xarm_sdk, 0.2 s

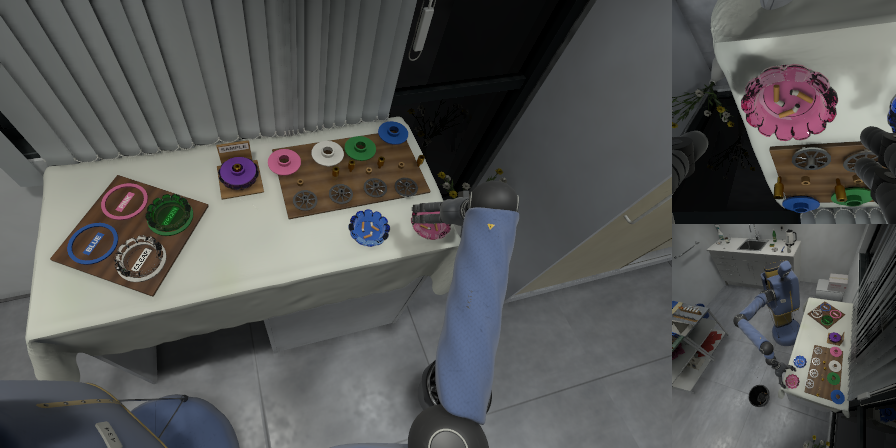R 1046 -360 1013, 39 31 -87, -63 78 0, 134, tips 0 -80 177, 15 77 178, -15 77 179. Base. Camera 361 -397 1908, 45 25 -86, 58 -81 7
arm.set_servo_cartesian([1046.4, -360.5, 1012.9, -179.9, 30.0, -140.9])
arm.set_gripper_position(750)
arm.move_thumb(0.0, -79.7, 177.1)
arm.move_index(15.2, 77.3, 178.4)
arm.move_middle(-15.2, 77.2, 178.6)
base.move(0.0, 0.0, 0.0)

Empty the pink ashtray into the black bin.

arm.set_servo_cartesian([1052.0, -354.2, 964.9, -179.9, 30.0, -140.9])
arm.move_thumb(0.0, -79.9, 177.1)
arm.move_index(15.2, 78.1, 178.3)
arm.move_middle(-15.2, 77.0, 178.6)
